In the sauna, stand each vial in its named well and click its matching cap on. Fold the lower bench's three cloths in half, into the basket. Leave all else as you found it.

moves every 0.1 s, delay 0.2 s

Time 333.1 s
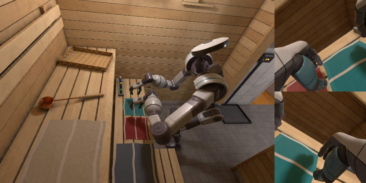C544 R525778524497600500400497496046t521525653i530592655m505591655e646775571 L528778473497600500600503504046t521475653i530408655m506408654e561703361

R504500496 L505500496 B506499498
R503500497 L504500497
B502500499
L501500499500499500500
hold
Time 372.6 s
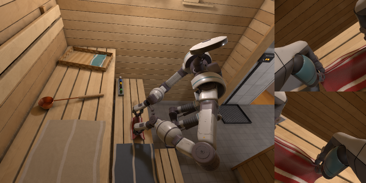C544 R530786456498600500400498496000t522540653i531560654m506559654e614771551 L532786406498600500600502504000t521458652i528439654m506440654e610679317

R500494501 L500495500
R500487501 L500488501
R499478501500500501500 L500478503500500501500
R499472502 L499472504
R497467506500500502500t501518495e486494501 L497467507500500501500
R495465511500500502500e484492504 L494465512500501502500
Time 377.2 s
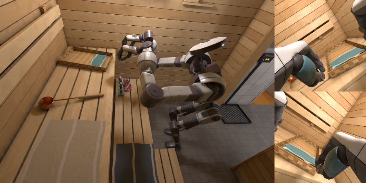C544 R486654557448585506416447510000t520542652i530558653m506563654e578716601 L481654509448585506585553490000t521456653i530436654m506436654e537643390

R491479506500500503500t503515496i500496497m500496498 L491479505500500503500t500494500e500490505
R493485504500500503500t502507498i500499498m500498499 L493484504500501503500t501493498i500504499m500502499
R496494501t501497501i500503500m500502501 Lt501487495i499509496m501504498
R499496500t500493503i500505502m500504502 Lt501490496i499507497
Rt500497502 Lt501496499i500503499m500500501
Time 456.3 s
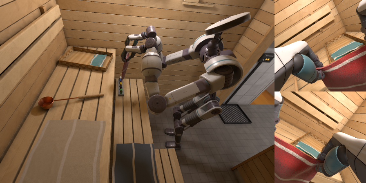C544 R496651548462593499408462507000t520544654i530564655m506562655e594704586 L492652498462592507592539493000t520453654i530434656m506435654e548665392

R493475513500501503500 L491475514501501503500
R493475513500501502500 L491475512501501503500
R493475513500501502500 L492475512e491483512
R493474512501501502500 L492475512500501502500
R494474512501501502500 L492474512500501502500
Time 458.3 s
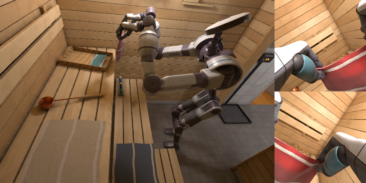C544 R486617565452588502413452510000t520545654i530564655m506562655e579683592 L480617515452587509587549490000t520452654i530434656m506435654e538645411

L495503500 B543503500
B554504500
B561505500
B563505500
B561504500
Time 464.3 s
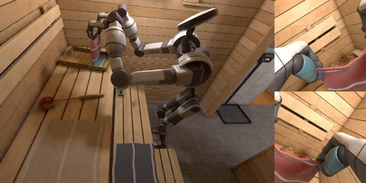C544 R429625571462593500408463511000t520544654i530564655m506562655e530681594 L423625521463593508592537490000t520453654i530434656m506435654e489647418

R493515501499500497500 L492514500500500497500e501502499
R492514500500500498500 L491514501500500497500
R490513500500500498500 L490512500500500498500
R489512501500500498500 L489513501500500498500
R487510502500500498500 L488510501500500498500
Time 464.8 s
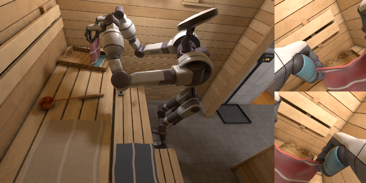C544 R425632571467594500406467511000t520544654i530564655m506562655e530683592 L419632521468595508594532490000t520453654i530434656m506435654e490649419

R487509502 L487509502
R486509501500500499500 L486508502499500499500
R486507502 L485507501
R485504502 L485504502
R485504502500500500500 L485505501
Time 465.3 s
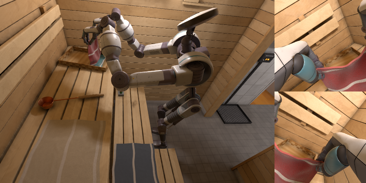C544 R418638572470595499405470511000t520544654i530564655m506562655e529682591 L413637522471596507595529489000t520453654i530434656m506435654e490649421

R484504501 L485504502
R484503502 L484503502
R485505502 L484504502
R485505501 L485505501
R486507501500500501500 L486507501501500501500e499500500
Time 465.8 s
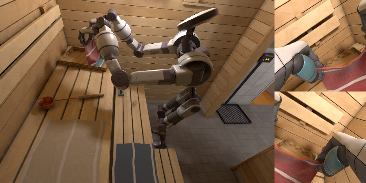C544 R410639573470596499405471511000t520544654i530564655m506562655e526680589 L405640523471596507595529489000t520453654i530434656m506435654e490649424

R486507501500500502500 L487508501501500502500
R487509501500500503500 L487509501500500503500
R487508502 L487508502
R488510502501500502500 L487509502501500502500
R488510502501500502500 L488509502501500502500
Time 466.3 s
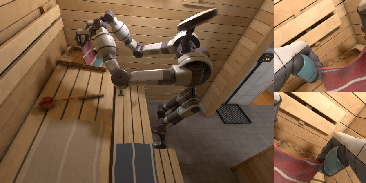C544 R403643573468595499406468511000t520544654i530564655m506562655e525680587 L397643523469595507594532489000t520453654i530434656m506435654e489650425

R491509501500500502500 L490509500500500502500
R494505501 L493505500
R497502500
R499500500
hold
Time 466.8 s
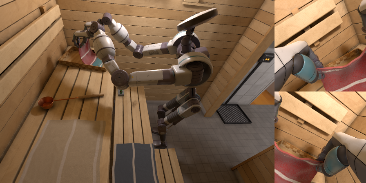C544 R398647574466594500406466510000t520544654i530564655m506562655e525681586 L392647524467594507594534489000t520453654i530434656m506435654e490651426

L500501500
hold
hold
hold
hold
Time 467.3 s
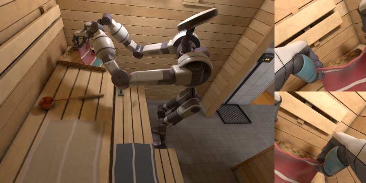C544 R398647574466594500407466510000t520544654i530564655m506562655e525682586 L392647524467594508593534489000t520453654i530434656m506435654e490652426

L500500500
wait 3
R497500501 L497500501
R493500501500500501500 L493500501
R489500501 L489500501500500501500
R486500501 L486500501
R484499502500500501500 L484499501501500501500
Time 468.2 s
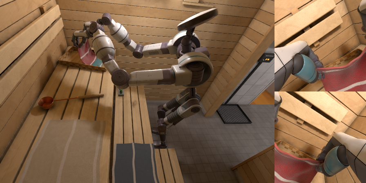C544 R396647575465594499407466510000t520544654i530564655m506562655e525681586 L390647525466594508593534489000t520453654i530434656m506435654e490651427

R485499502 L485499501501500501500
R486500502501500502500 L486500501500500502500
R486500502 L486500501e499494505
R486501502 L486501501e499494505
R486503502500501501500 L486503501501500501500e500496505
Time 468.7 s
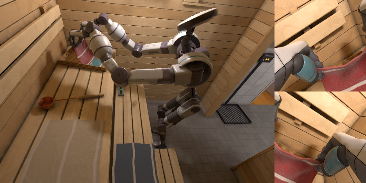C544 R388647575464593500407464510000t520544654i530564655m506562655e521677584 L382647525465593508593536489000t520453654i530434656m506435654e489649431

R487506501 L487507501
R488507501500500502500 L487506501500500502500
R489508502 L489508501500500502500
R490510502500500502500 L490510502500500502500
R490510501 L490510501
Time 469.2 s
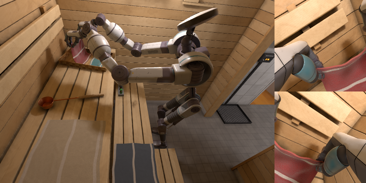C544 R381650576462593500408463510000t520544654i530564655m506562655e520675582 L375650526463593508592538490000t520453654i530434656m506435654e489648434

R491512501500500502500 L490512501500500502500
R491512501 L491513500
R492513501501500502500 L492513501
R492513501 L492512501501500502500
R493514501500500502500 L493512501
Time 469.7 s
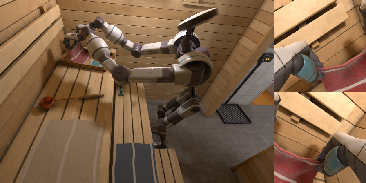C544 R376655577460592500409460510000t520544654i530564655m506562655e520676580 L370656526461592508591539490000t520453654i530434656m506435654e490650436

R493513501500500502500 L493514501500500502500
R494513500500500502500 L494513501500500502500
R494514500500500502500 L495515501500500502500
R495515501500500502500 L494515500500500502500
R495515501500500502500 L494515500500500502500
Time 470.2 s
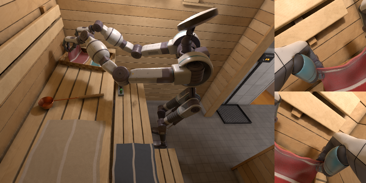C544 R373663577457590501410457510000t520545654i530564655m506562655e521679579 L367663527458590509590542490000t520453654i530434656m506435654e490653438

R495514501500500502500 L495514500500500502500e501505499
R497513500501500502500 L497514500501500502500e501505498
R499512500 L499512500501500502500e501506498
R502510499500500501500 L502510500
R505510499 L506509500
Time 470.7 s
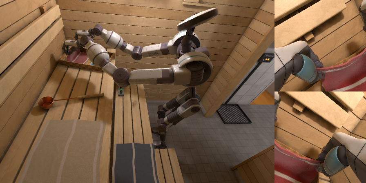C544 R370669578454589501411455510000t520545654i530564655m506562655e522682578 L365670527455589509589545490000t520452654i530434656m506435654e491656438

R509508499 L509507499500500499500
R512504499500500499500 L511504499
R514505498500500498500 L514504498500500498500
R514503498500500498500 L515505498
R514504499500500498500 L514504498499500498500
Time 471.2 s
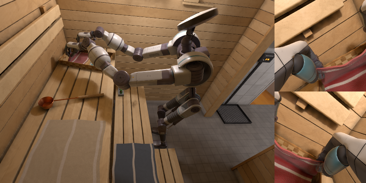C544 R375673577455589501411455510000t520545654i530564655m506562655e526687579 L369673527456589509589545490000t520453654i530434656m506435654e492661434

R514505499500500498500 L514504499499500498500
R514505499499500497500 L514504499500500497500
R514504499 L514506499500500497500
R514505498500500497500 L514505498500500497500
R514505498500500497500 L514505498499500498500e501503492
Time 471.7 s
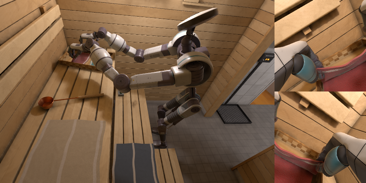C544 R383675577458591500410459511000t520545654i530564655m506562655e530692581 L377676526460591509591541490000t520453654i530434656m506435654e493664430

R514504498 L514504498499500498500e500502492
R514505498499500498500 L513505499500500497500e501503493
R511505499500500497500 L511505499
R507501500 L508502499500500498500
R504501500
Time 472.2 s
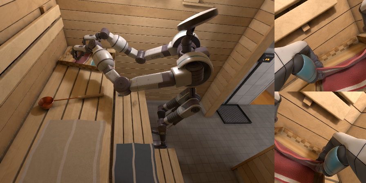C544 R390678575462593500408462511000t520544654i530564655m506562655e533696583 L384678525463592509592538490000t520453654i530434656m506435654e494667426

L501501500
hold
hold
hold
hold
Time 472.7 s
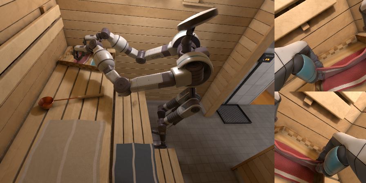C544 R391678575463593501408463511000t520544654i530564655m506562655e534696583 L385679525464593508592537490000t520453654i530434656m506435654e494667426

hold
L500499500
hold
hold
hold
hold
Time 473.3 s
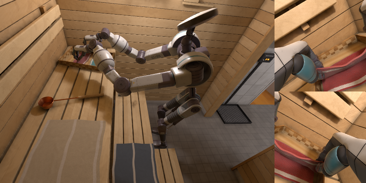C544 R391678575463593501408463511000t520544654i530564655m506562655e534696583 L385678525464593508592537490000t520453654i530434656m506435654e494667426

R501502500 L502502499
R503504499 L504504499
R505507499 L505507498
R505507499 L505507499
R505508499 L505508499
R505507499 L505508499
R505509499 L504509498
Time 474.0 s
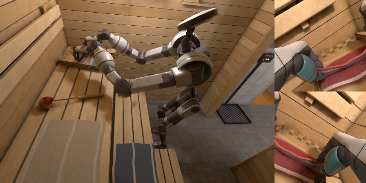C544 R393681575463593501408463511000t520544654i530564655m506562655e536698583 L387681524464593508592537490000t520453654i530434656m506435654e495669424

R504509499 L503509499
R502509499 L502509499
R500509500 L501509500
R500510500 L500509500
R500510500 L499510500
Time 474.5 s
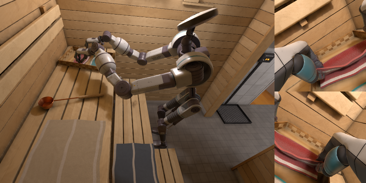C544 R394685575463593501408463511000t520544654i530564655m506562655e539701583 L389685524464593508592537490000t520453654i530434656m506435654e496672423

R499508500 L499508500
R499505500 L500506500
hold
R500502500
hold
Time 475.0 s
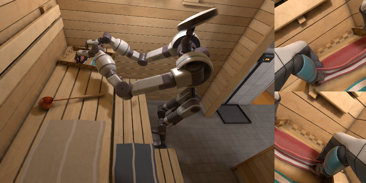C544 R394689575463593501408463511000t520545654i530564655m506562655e540702583 L388689524464593508592537490000t520453654i530434656m506435654e497674423

hold
R500499500i500491497 Lt502488496
Rt502505498i500499499m500504499 L500499500t502496498i500503499m500496500
R501498500t502492500i500514501m499518501 L500498500t501510500i500486502m500485501
R501498500500500499500t501484500i500525500m500523501 L500498500t501519499i500478499m500483500
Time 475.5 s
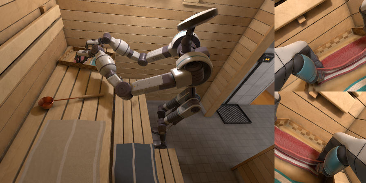C544 R394689575463593501408463511000t520544654i530563655m506563654e540703583 L389689524464593508592537490000t520453654i530434656m506435654e497674423

R501498500t501482500i500525499m500517500 L501498500t501521500i500479500m500480501e498495498
R500498500t500488499m500512499 L501498500500500499500t500513500i500484499m500488500e498495498
R500498500t500496499i500505499 Li500495499
R501498500t500499500i500501500 L500499499
R501498500 L500498500i500501499
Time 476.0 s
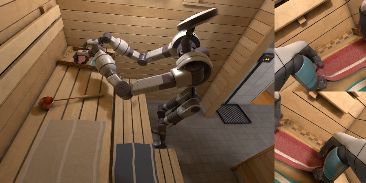C544 R394688575464593501407464511041t521527653i530589655m506588654e539702583 L389688524465593508593536490043t521473653i530410656m506411654e496672423

R501499500499500499500 L501497500
R500499500 L501498500
R500498500 L500498499500500499500
R501498499 L500499500
R501498500 L501498500
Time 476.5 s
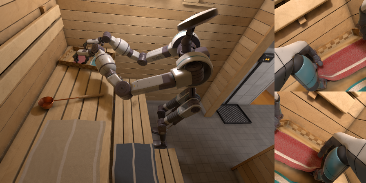C544 R395687575464593500407465511042t521526653i530589655m505589654e539701583 L389687523465593508593536490043t521474654i530411655m506411654e496672423

R502497500 L502496500
R503494500500500499500 L503493500
R505487499 L505487500499500499500
R507481499500500499500 L508482499
R509478499500500498500 L510478499500500498500
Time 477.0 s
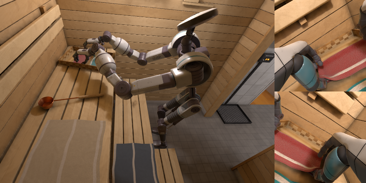C544 R396685574465594500407465511042t521526653i530589655m505589654e538701584 L390685523466594508593535489043t521474654i530411655m506411654e496671422

R510477499 L510478499
R510476499 L510477499500500498500
R510478499500500499500 L510478499e496488497
R510478499500500498500 L510477499
R510477499 L510477499500500499500
